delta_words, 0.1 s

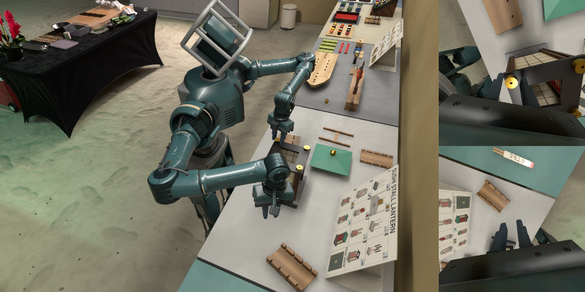R 130 766 541, 0 100 1, -99 0 -11, 21. L 231 850 995, -1 100 1, 60 1 -80, 35. Base. Camera 1086, -2 66 75, 100 4 0

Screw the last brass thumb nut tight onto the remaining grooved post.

R right 0 L right 0 ccw 7 close 35 B500500500
